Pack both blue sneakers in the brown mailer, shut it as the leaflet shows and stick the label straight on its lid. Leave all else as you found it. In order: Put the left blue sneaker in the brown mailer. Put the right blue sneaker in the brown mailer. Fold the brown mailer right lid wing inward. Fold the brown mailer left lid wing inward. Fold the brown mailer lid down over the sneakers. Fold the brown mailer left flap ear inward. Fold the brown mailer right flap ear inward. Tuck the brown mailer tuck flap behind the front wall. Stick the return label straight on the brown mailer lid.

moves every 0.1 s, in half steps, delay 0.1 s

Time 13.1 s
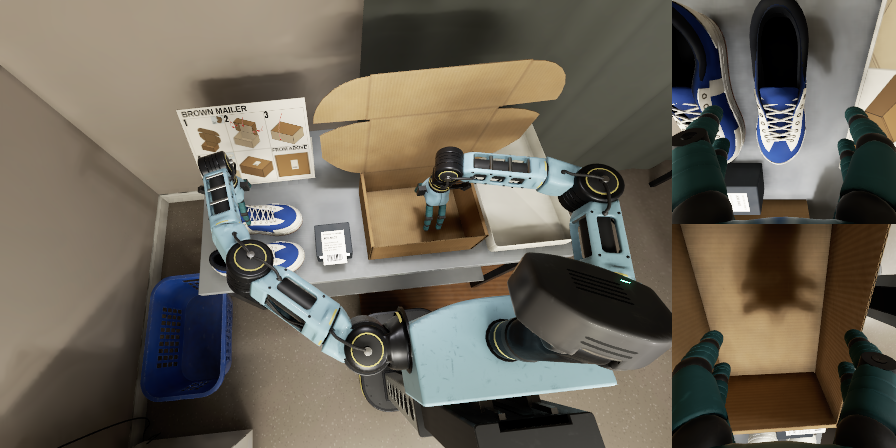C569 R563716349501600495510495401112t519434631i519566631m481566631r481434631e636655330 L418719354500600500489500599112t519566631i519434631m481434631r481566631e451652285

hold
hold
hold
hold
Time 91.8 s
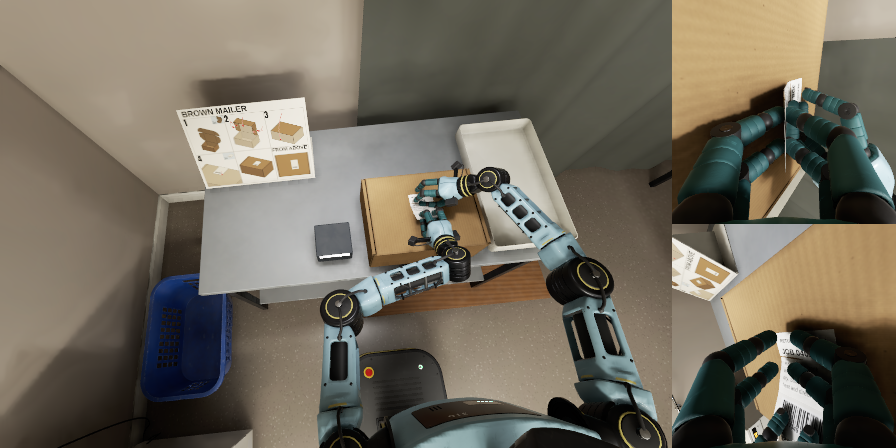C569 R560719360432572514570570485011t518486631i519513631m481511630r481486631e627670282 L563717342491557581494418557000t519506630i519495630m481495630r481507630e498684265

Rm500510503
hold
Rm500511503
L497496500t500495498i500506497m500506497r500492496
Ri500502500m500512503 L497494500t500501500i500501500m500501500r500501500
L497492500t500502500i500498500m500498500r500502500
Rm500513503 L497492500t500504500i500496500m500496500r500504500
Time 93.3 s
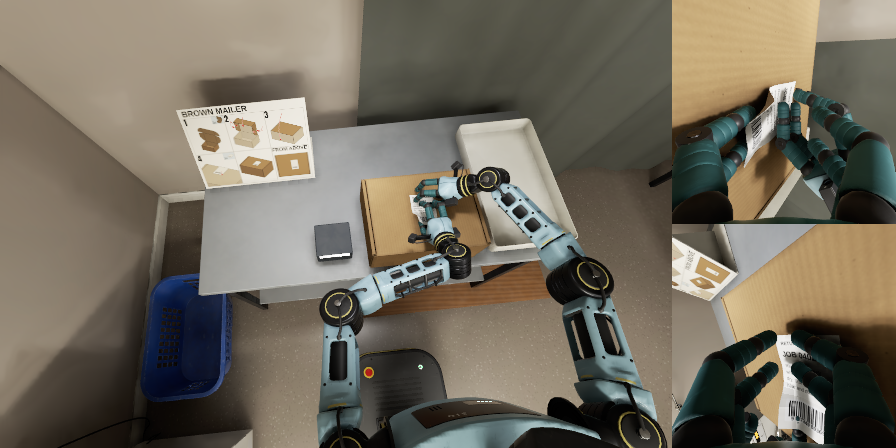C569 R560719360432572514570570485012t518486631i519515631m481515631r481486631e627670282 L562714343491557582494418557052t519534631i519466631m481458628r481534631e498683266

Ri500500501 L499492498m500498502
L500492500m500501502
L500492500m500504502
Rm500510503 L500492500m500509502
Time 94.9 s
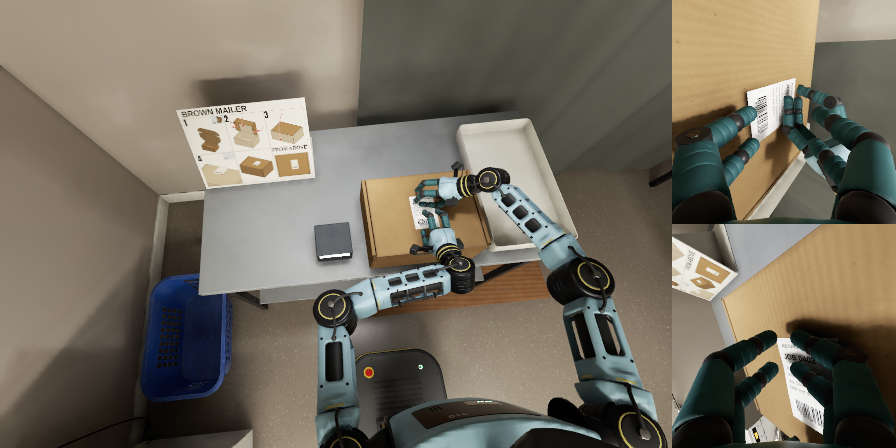C569 R560719360432572514570570485012t518486631i519514631m481514632r481486631e627670282 L562710333492557582494418557051t519534631i519467631m481466631r481534631e494684265

R506502449m500510502 L402466452
R505502445m500510502 L389470468
R504502444 L381480484
R504502444 L378484493
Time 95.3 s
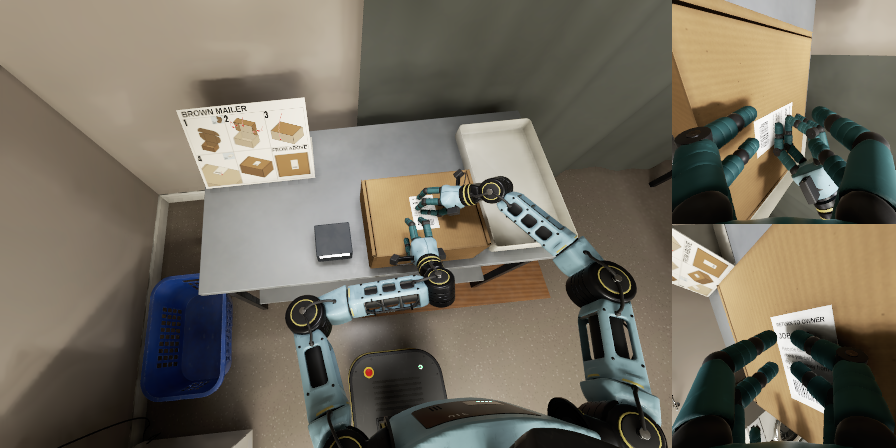C569 R560719352432572515570570485012t518486631i519514631m481514631r481486631e637670280 L546704325492557582494418557051t519534631i519467631m481466631r481534631e479683262

R505502445 L376488500
R496502452e528488491 L376488500
R474502467e500490503 L378490499
R461502489m500509502e475500510 L378488499
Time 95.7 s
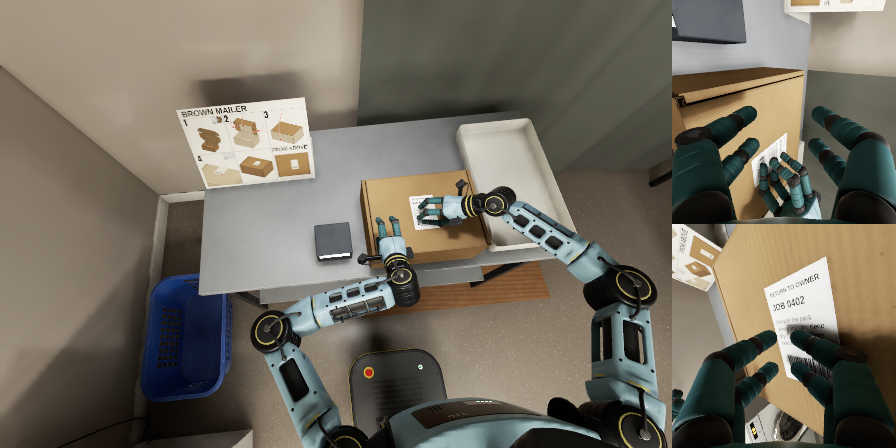C569 R561719344432572515570570485012t518486631i519514631m481515631r481486631e645668277 L525702325492557582494418557051t519534631i519467631m481466631r481534631e461681254

R461502518e452506517 L377490502
R473504544m500507501 L394490501
R484504558 L433494502
R491504563m500506501
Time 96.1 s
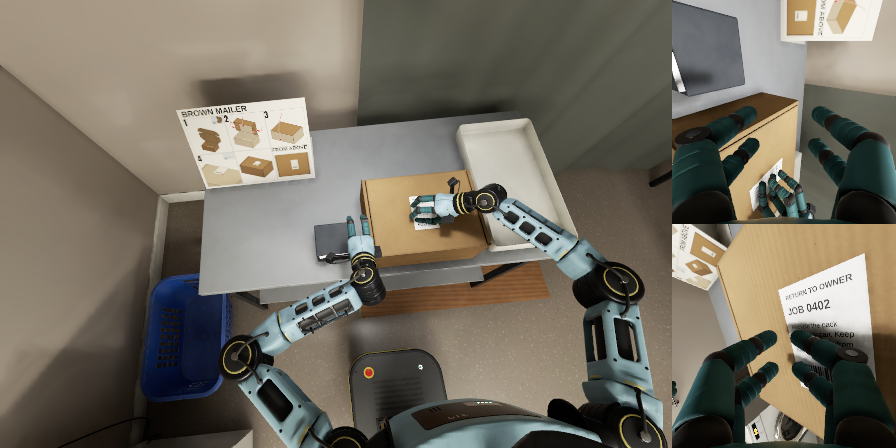C569 R555719348432572514570569485012t518486631i519514631m481516631r481486631e640668279 L506701326492557582494418557051t519534631i519467631m481466631r481534631e447677242

R496502564m500506502
R510502555m500506502
R529502538 L500500497
R550502522i500501501m500506502 L500500497
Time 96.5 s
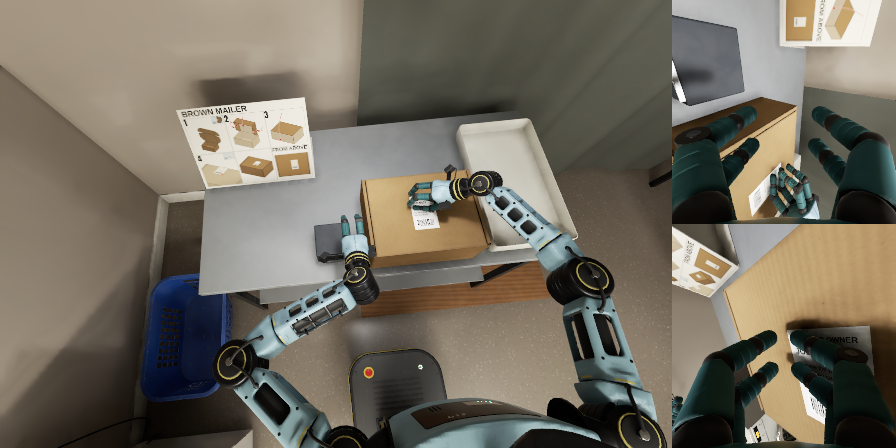C569 R555719358432572513570570485011t518486631i519513630m481515631r481486631e627669282 L504701326491557582494418557051t519534631i519467631m481466631r481534631e445676239

R563500509m500506502
R562500495
R546500472m500506503
R530502451
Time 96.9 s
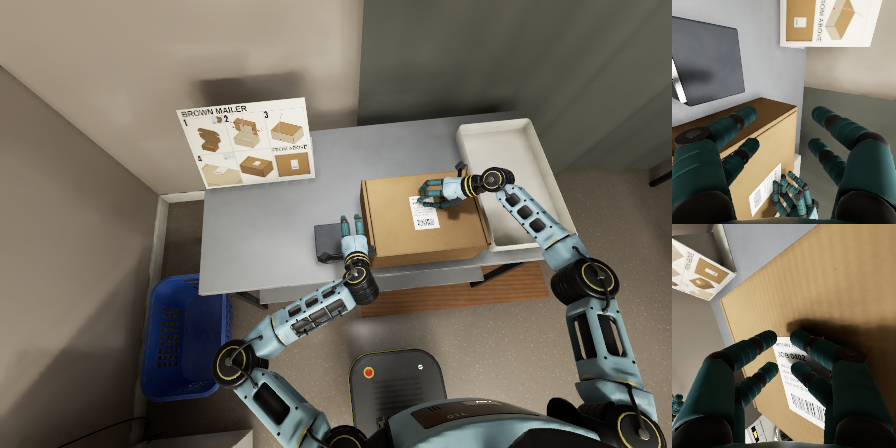C569 R563719359432572514570570485011t518486631i519513631m481515631r481486631e630670282 L504701326491557582494418557051t519534631i519467631m481466631r481534631e445676239

R518502438
R512502430m500506502
R510502429
R509496437
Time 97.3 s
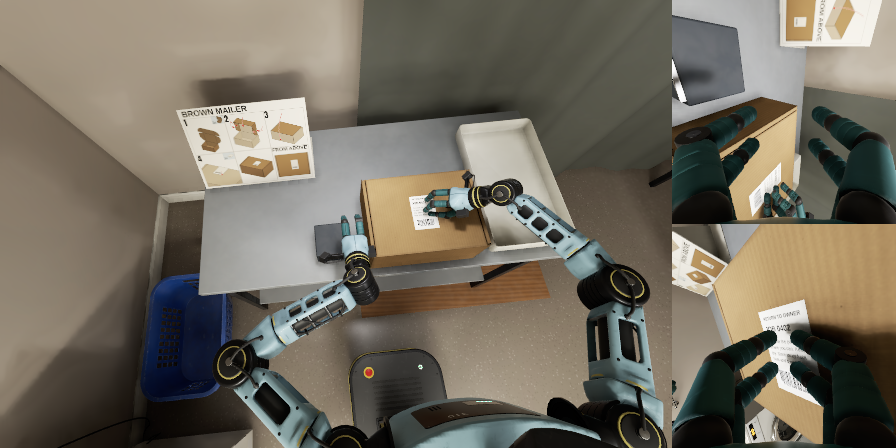C569 R567719350432572515570570485012t518486631i519514631m481514632r481486631e643669278 L504701326491557582494418557051t519534631i519467631m481466631r481534631e445676239

R512484457
R513470477m500506501
R515462491m500503500
R514464495m500497499
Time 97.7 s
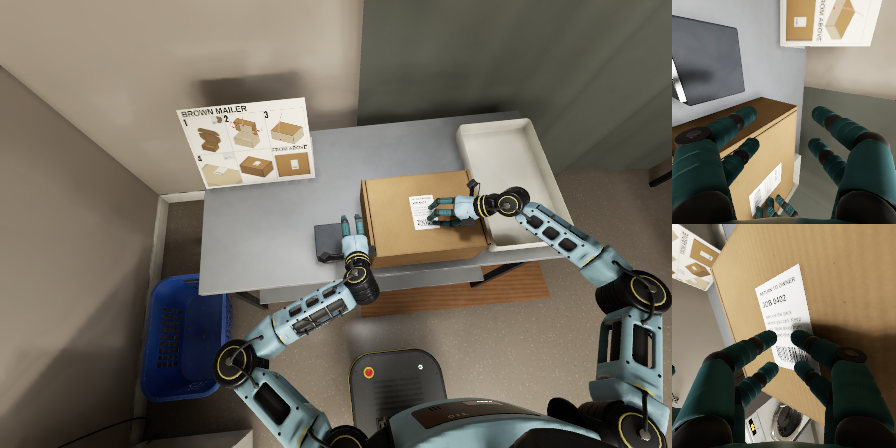C569 R568716344432572515570570485012t518486631i519514631m481519633r481486631e651668274 L504701326491557581494418557051t519534631i519467631m481466631r481534631e445676239

Rm500495498
hold
hold
hold
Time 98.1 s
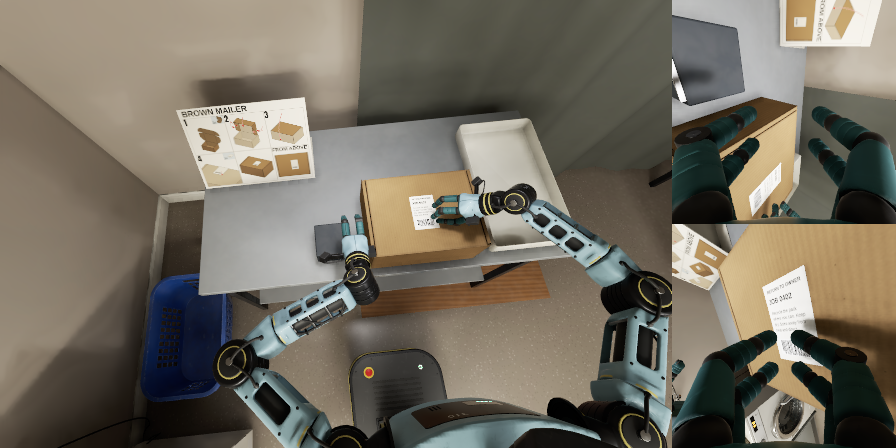C569 R570713343432572514570570485012t518486631i519514631m481515631r481486631e653666274 L504701326491557581494418557051t519534631i519467631m481466631r481534631e445676239

hold
R500498497
R500496497
R502496496 L502500499
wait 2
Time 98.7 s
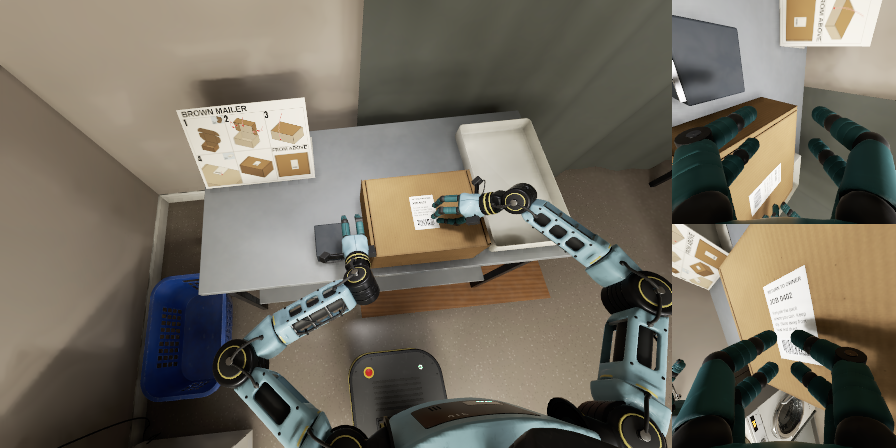C569 R570713343432572514570570485012t518486631i519514631m481515631r481486631e653666274 L504701326491557581494418557051t519534631i519467631m481466631r481534631e445676239

hold
R540486499t500489500i500511500m500510500r500489500 L490498497t500504500i500495500m500496500r500504500
R580474501t500477500i500522500m500522500r500477500 L480498498
R611462502t500478500i500522500m500522500r500478500 L473498498
R620460501e547480469 L473498498
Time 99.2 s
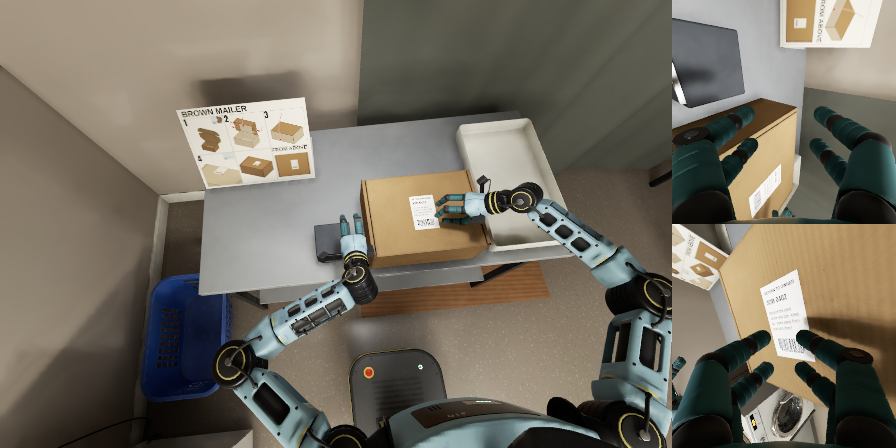C569 R575711344432572514570569485032t518475632i519523632m481523631r481477632e656665272 L503701326491557581494418557057t519537631i519464631m481464631r481536631e445675238

R621460502e543480467 L470500501
R622460504t500499500 L470500501
R621460505 L468500502
R622462504 L470498501
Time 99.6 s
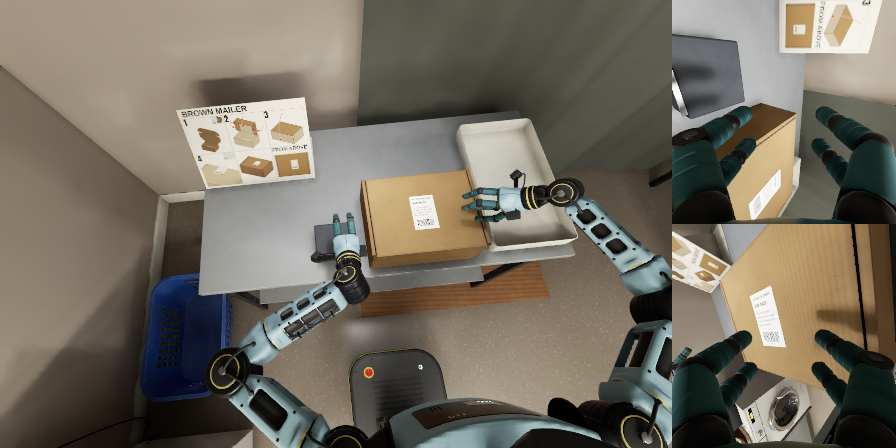C569 R596704344432572515570570485059t518462631i519537632m481537631r481463631e664662266 L498701326491557581494418557060t519538631i519462631m481463631r481538631e442674235

R622462504 L470498501
R616462503 L472498499
R581472500 L479498499
hold
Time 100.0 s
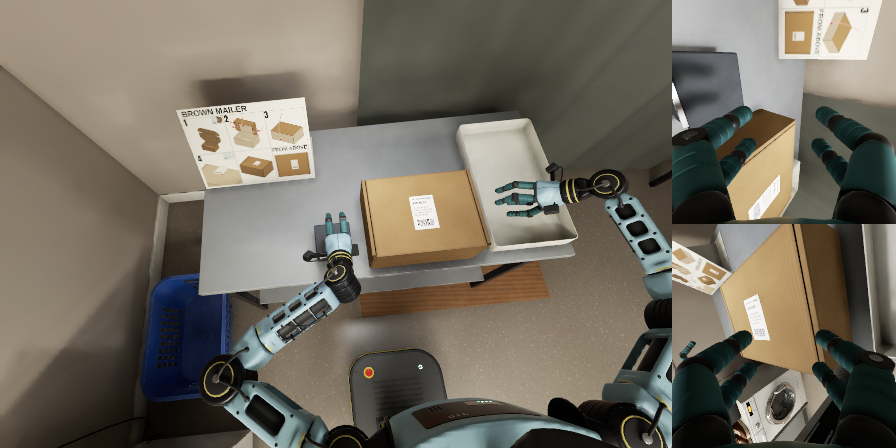C569 R616698345432572515570570486059t518462631i519538632m481538631r481463631e668661262 L493701327491557581494418557060t519538631i519462631m481463631r481538631e440673231

R514494499
hold
hold
hold
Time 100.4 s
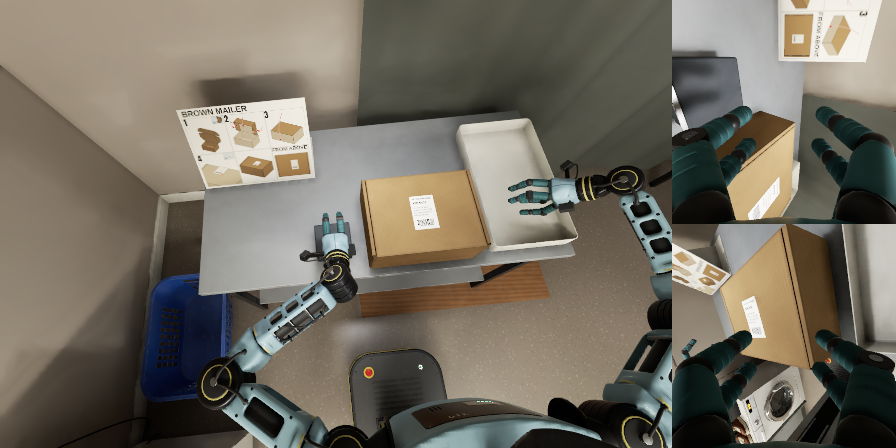C569 R622696345432572514570570485059t518462631i519538632m481538631r481463631e668660261 L492701327491557581494418557060t519538631i519462631m481463631r481538631e440672231

hold
hold
hold
hold
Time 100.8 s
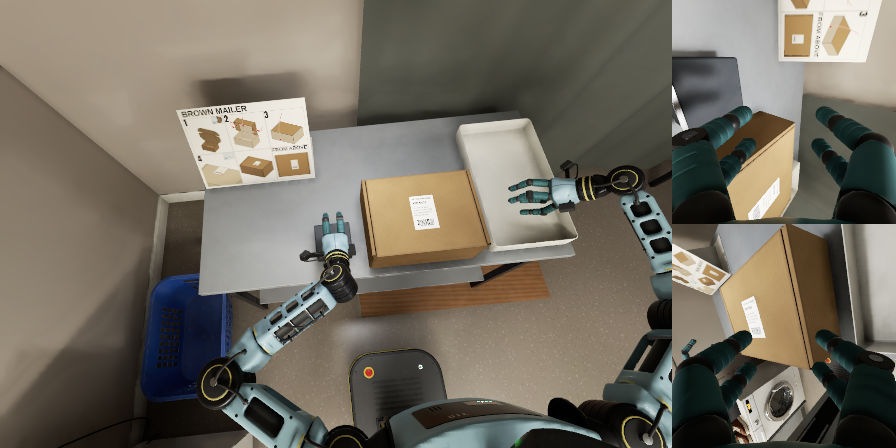C569 R622696345432572514570570485059t518462631i519538632m481538631r481463631e668660261 L492701327491557581494418557060t519538631i519462631m481463631r481538631e440672231

hold
hold
hold
hold
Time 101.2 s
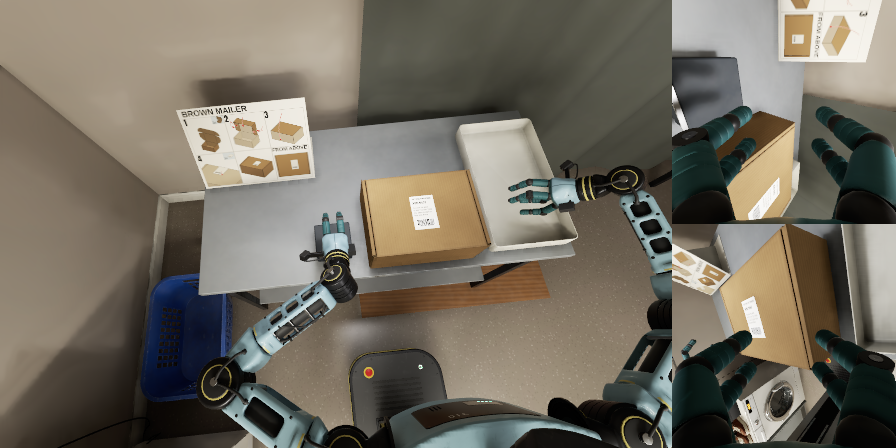C569 R622696345432572514570570485059t518462631i519538632m481538631r481463631e668660261 L492701327491557581494418557060t519538631i519462631m481463631r481538631e440672231

done
